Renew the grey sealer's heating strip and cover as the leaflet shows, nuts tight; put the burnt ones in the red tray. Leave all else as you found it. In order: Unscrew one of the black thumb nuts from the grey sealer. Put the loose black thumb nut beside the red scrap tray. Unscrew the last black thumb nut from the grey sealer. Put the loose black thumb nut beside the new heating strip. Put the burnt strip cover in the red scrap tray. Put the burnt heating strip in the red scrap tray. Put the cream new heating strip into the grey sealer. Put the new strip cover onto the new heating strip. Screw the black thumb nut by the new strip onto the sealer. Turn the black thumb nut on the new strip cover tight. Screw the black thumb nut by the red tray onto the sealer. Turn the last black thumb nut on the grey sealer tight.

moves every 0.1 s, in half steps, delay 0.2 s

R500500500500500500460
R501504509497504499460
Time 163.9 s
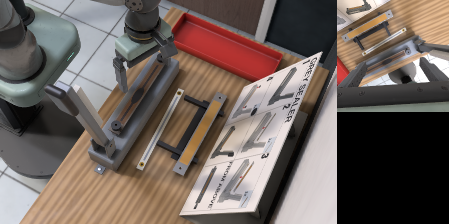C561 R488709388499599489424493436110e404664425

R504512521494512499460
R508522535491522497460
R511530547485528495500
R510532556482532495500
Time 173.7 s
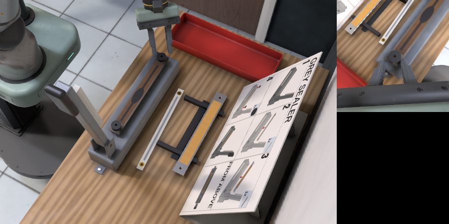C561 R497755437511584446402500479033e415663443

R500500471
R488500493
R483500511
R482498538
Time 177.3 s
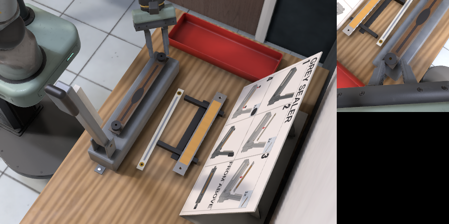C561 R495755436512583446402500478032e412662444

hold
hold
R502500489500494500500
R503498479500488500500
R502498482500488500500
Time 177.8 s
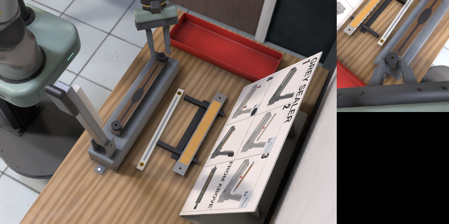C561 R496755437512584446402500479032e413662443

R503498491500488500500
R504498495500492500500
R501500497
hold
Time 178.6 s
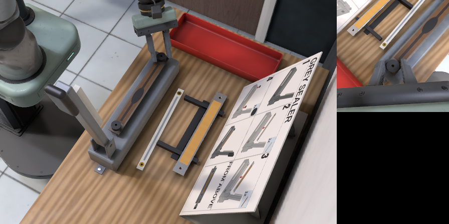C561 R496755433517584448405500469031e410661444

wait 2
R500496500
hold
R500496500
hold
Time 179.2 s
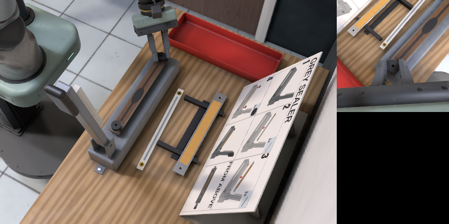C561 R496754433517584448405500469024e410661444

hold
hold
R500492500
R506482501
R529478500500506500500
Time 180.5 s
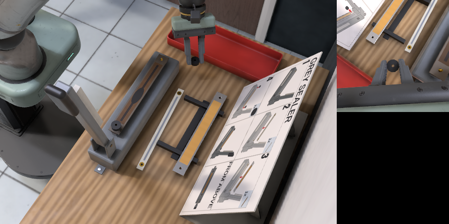C561 R522763432505584446401499489024e443681433

R502530499
R498514501
R498508501
R500504500
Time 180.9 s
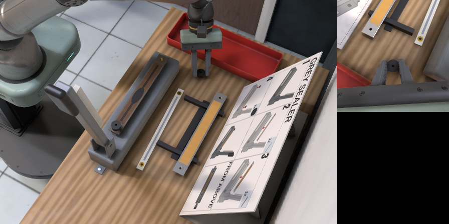C561 R524773432504583445400500494024e447684433

hold
hold
R500502500500500500512
hold
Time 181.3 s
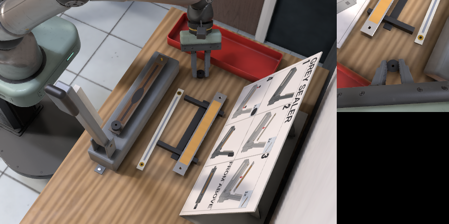C561 R524774432504583445400500494024e448684433

hold
hold
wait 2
R500480500
R496460498500502500503
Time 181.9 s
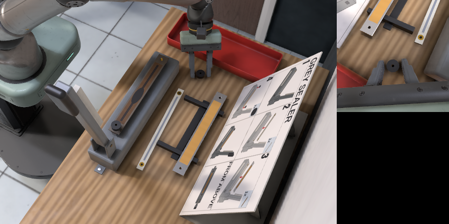C561 R524775432504583445400500494036e448685433

R484446486500514500500
R473440472500524500500
R454446458500530500500
R442456447500534500500
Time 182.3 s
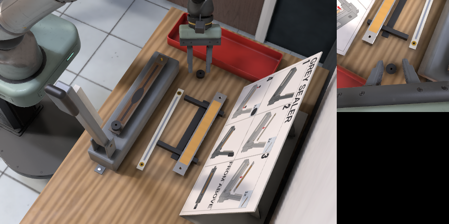C561 R522765430500583445400500501039e445681434

R438464440501534502500e459476484
R434470438501534502500e458478482
R432474439500536500500e458480487
R432478439498536501500
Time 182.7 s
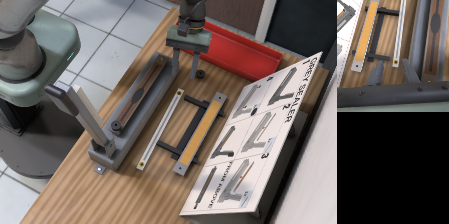C561 R507755416484584448404500529039e433674431

R433480436498534501500
R431482437500534500500
R432484439501534502500
R434484438501534502500
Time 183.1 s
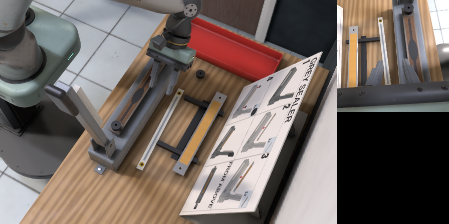C561 R493751404472583452414500551039e426671430

R434484438500534500500
R433486441500534500500
R444488450500528500500
R459490462498520501500
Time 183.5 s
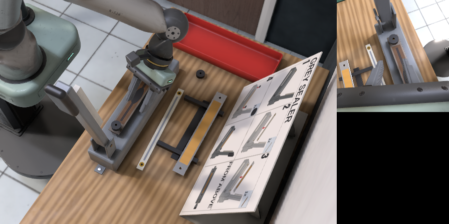C561 R476747389460584463433500574039e417667428

R477494479498512501500
hold
hold
hold
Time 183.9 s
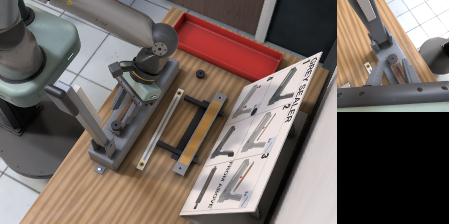C561 R470746384456584467441500580039e415667427

R493516497500490500500
R486532493500480500500
R485536488500476500500
R490534488500478500500
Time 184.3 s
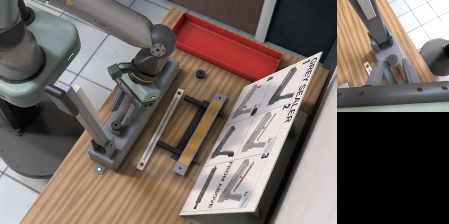C561 R469748383458583465436500577039e414666428

R493524490500488500500
R496514493
hold
hold
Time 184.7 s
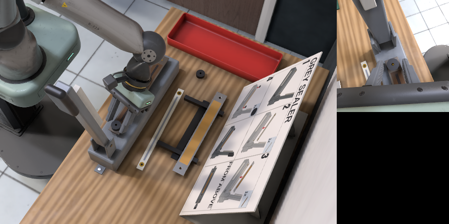C561 R467755381462583460427500569039e412665428

R500500500500500500461
hold
hold
hold
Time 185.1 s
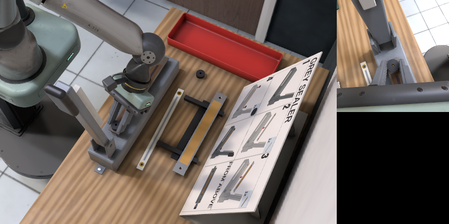C561 R467755380462583460427500569024e412665428

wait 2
R500502500500484500500
R502502499500466500500e477488512
R502502499500462500500
R502502499500462500500
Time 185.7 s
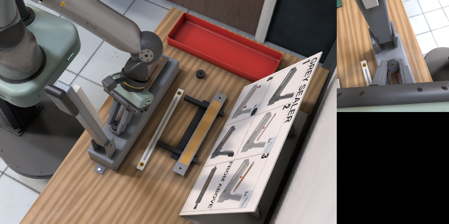C561 R467755380467583455419500559024e410664430

R502502499501462502500
R502502499503466501510
R506502501502478499508
R506500498
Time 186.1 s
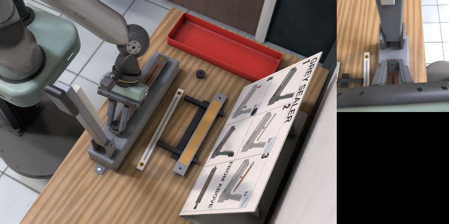C561 R467755380479583449407500537024e405662434

R503498486
R496500472
R489500472
R487500480
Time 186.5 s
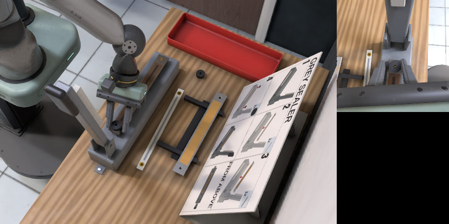C561 R468755378483584448405500531033e404661435

R487500501
R491500520
R504498540
R514500555
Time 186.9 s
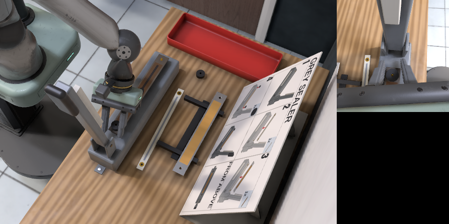C561 R465755377483584448405500531032e403661435

R517500549
R516500525
R516500499
R509500480
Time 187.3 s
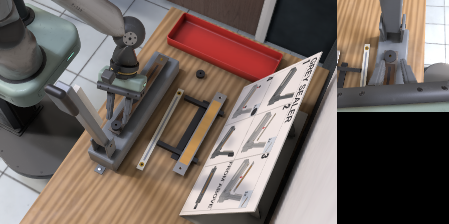C561 R469755386483584448405500531032e403660438

R496500460
R484500446
R483500451
R484500475
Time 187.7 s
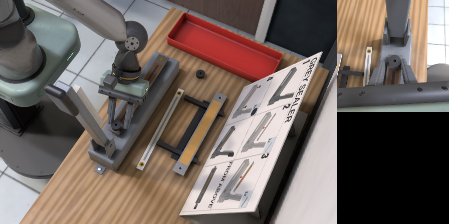C561 R468755380482584448405500532033e404661436

R486500500498500501500
R490500518
R504500540
R515500557
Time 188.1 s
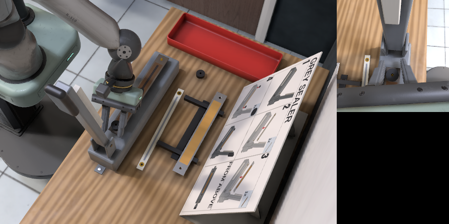C561 R465755377483583448405500531033e403661436

R517500549
R516500525
R516500499
R509502480
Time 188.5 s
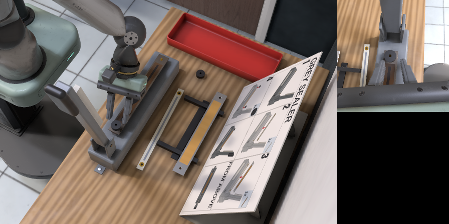C561 R469755386483583448405500531032e404661438

R496500457
R483500444
R483500451
R485500474
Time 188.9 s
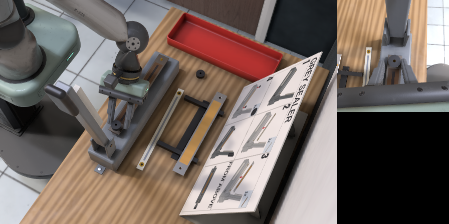C561 R468755380482584448405499532033e405661436

R487500501
R491500520
R505500542
R514500555
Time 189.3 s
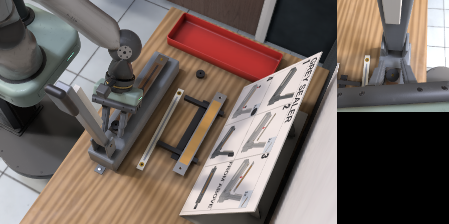C561 R465755377482583448405500532032e403661436

R519500547e503500501
R516500525
R513500499
R509500480
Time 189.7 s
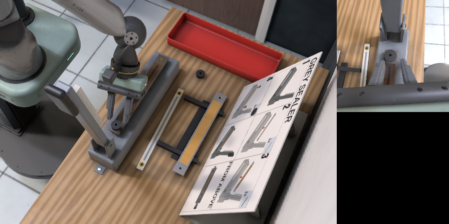C561 R469755386482583448405500531032e404661437

R496500457
R484500446
R484500453
R485500474
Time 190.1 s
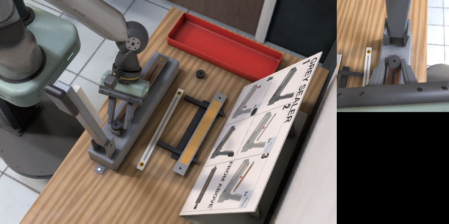C561 R468755379482583448405499532033e404661434

R486500500
R490500518
R504500540
R515500557
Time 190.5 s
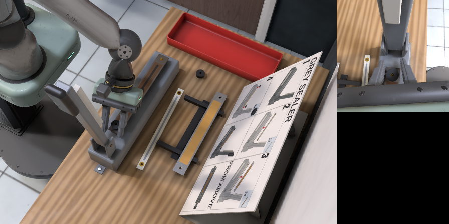C561 R465755377482583448405500532032e403661435

R517500549
R516500525
R516500499
R509500480
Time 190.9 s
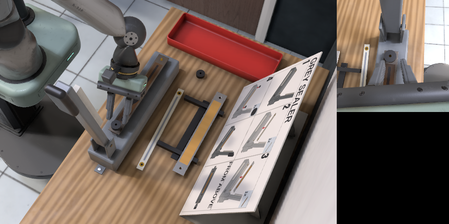C561 R469755386483583448405500531032e404661437

R496500460
R484500446
R483500451
R485500474
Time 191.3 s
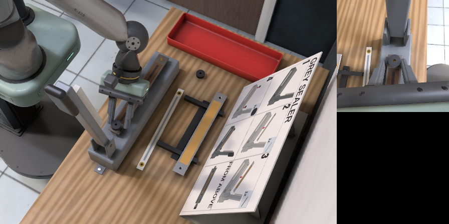C561 R468755380482583448405499532033e405661435

R486500500
R490500518
R505500542
R514500555
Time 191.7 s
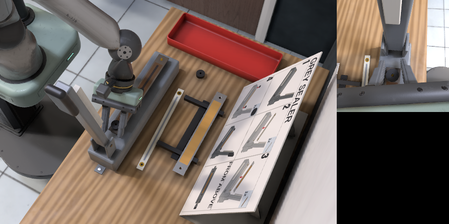C561 R465755377483583448405500531033e403661436

R513500539
R510500508
hold
hold
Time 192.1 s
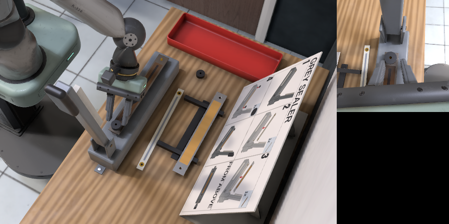C561 R468755384483583447405500531032e403660438

hold
R508498502
R512498497
R500500471
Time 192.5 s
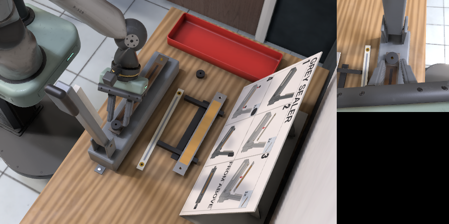C561 R469755384482583448405500532032e404661437

R487500447
R485500450
R485500474
R484500498
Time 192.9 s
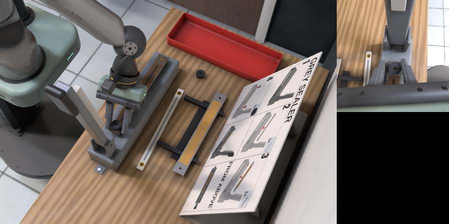C561 R467755377482583448405499532033e404661435

R490500518
R505500544
R516500558
R517500549e504500500
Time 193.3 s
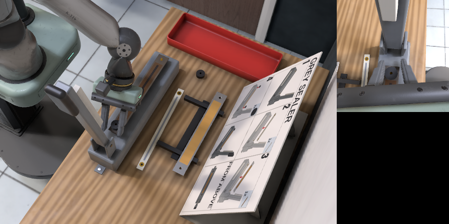C561 R466755378483583448405500531033e403661436

R516500525
R513500499
R510500482
R496500457
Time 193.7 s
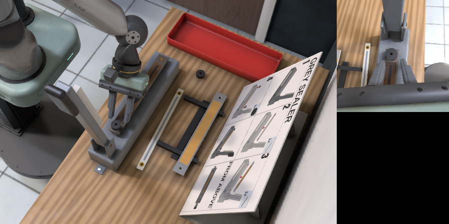C561 R470755386482583448405500531032e404661436

R485502443
R482502450
R484500475
R486500500
